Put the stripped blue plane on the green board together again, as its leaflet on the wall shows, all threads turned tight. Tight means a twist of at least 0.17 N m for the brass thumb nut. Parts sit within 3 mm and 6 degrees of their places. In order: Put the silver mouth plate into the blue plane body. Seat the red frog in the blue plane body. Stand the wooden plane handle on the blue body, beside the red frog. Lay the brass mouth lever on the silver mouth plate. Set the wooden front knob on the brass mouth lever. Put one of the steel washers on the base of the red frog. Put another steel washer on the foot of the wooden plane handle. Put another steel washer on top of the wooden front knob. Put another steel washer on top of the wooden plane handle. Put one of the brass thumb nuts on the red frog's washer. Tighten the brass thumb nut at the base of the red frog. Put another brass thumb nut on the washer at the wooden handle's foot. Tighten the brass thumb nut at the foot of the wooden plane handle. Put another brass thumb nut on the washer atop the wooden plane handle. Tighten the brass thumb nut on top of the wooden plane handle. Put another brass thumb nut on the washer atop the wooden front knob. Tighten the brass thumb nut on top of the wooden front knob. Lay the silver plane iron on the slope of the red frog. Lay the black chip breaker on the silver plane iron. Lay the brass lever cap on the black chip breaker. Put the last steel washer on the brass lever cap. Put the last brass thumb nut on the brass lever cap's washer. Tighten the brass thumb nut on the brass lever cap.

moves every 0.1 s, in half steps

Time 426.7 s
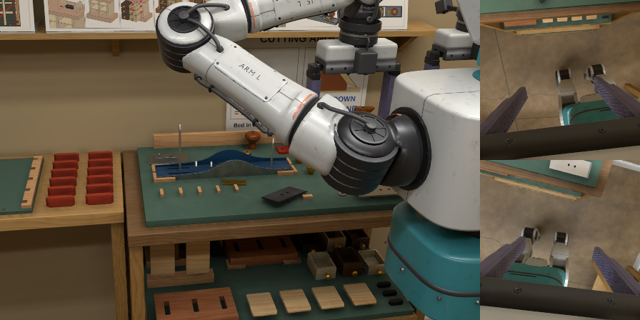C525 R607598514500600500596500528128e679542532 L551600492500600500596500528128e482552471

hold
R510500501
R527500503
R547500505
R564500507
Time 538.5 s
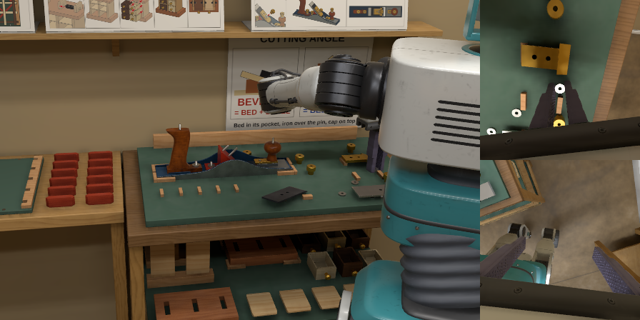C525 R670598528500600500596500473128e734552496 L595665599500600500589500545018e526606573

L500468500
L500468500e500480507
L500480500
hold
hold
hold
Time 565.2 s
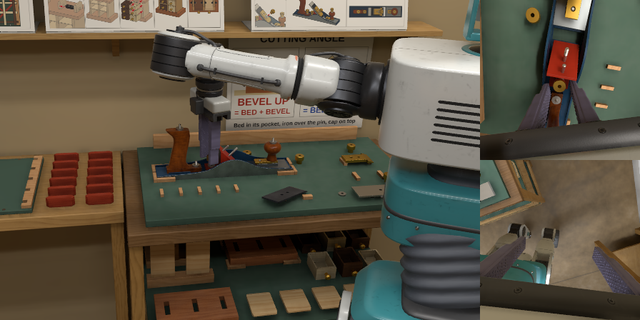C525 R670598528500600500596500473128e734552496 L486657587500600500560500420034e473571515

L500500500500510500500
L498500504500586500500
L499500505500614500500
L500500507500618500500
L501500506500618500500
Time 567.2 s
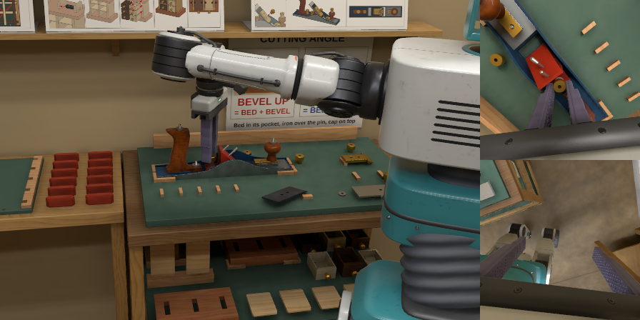C525 R670598528500600500596500473128e734552496 L486657588500600499476499403023e473571517

L499500494500386500500e499500494
L500500493500382500500
L503500494500384500500
L502502496500420500484
L500500500500512500500
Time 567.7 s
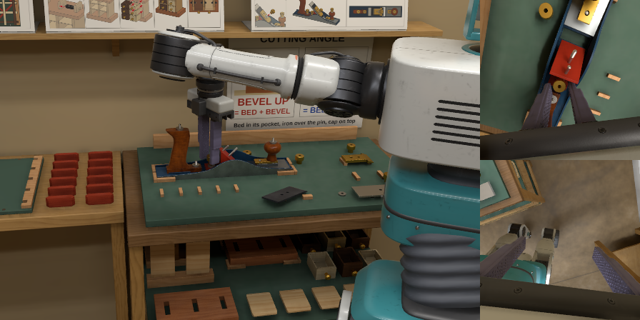C525 R670598528500600500596500473128e734552496 L486657587500600500569500427023e473570515

L498500504500588500500
L497500506500614500500
L500500507500616500500
L500500507500616500500
L500500504500580500510
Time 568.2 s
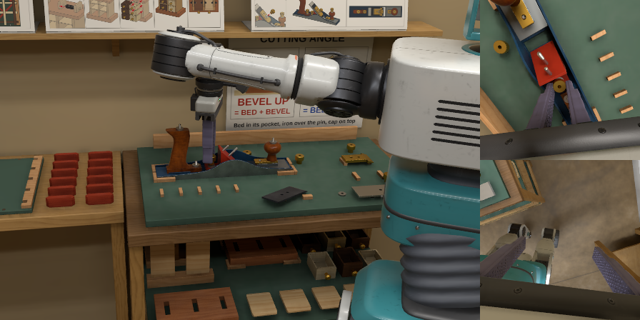C525 R670598528500600500596500473128e734552496 L486657588500600500477500403023e473571517

L500500500500488500505e499506498
L500500496500414500500
L500500493500386500500
L500500493500382500500
L503500494500384500500
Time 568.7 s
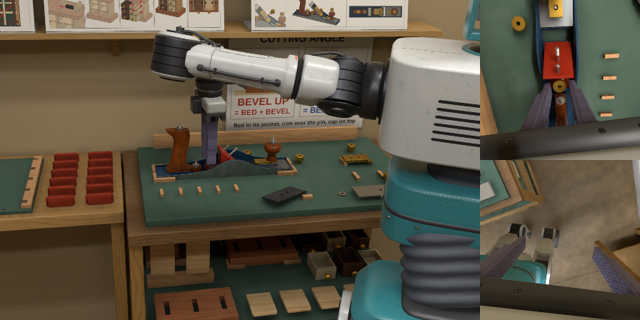C525 R670598528500600500596500473128e734552496 L486657587500600500541500409033e473571516

L504500495500402500500
L502500499500448500500
L500500500
L500500500499498498500
hold
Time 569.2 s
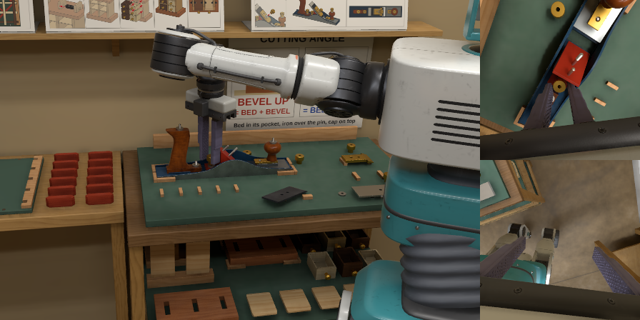C525 R670598528500600500596500473128e734552496 L486657587500600500577500436028e473570515

hold
hold
L499500503500550500489
L498500504500600500500
L497500506500616500500e499510503
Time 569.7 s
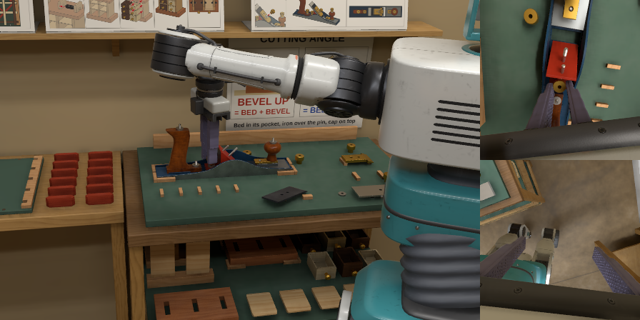C525 R670598528500600500596500473128e734552496 L486657587501600500538499408023e473570516

L497500506501616502500
L500500507501616502500
L500502507500600500504
L499502503500518500500
L498500497500430500500
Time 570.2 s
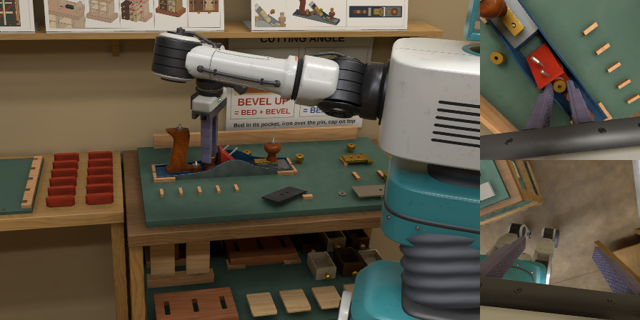C525 R670598528500600500596500473128e734552496 L486657588500600499480499402027e473572517

L499500494500390500500
L500500493501382502500
L503500494501382502500
L504500495500400500490e499502494
L502500499499482498500
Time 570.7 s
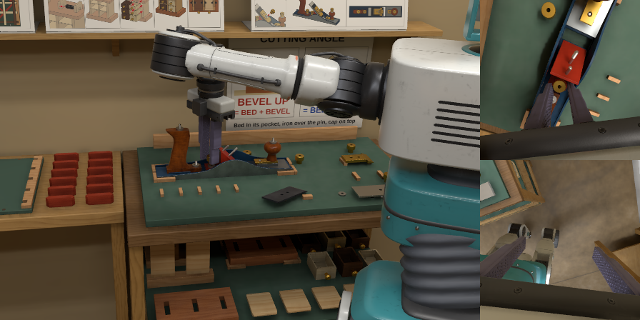C525 R670598528500600500596500473128e734552496 L486657587500600500569500427027e473571515

L498500504499570498500
L496502505500610500500
L499502505500616500500
L500502507500616500500
L501502506500600500505
